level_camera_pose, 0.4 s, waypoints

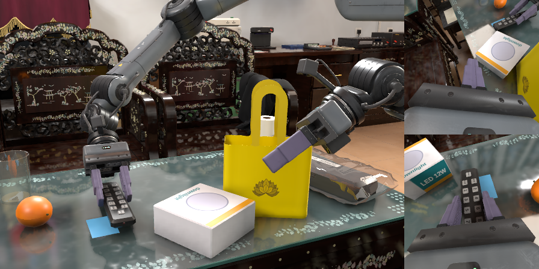R -177 351 766, 30 56 -77, -93 -1 -36, 46. L 114 219 610, -79 58 -18, 5 35 94, 0. Base. Camera 386, 0 28 96, 100 0 0
R456588441530556423407499464046 L528555402421558482505535594000 B500500500

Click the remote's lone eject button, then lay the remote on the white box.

R466567434541556428413499450036
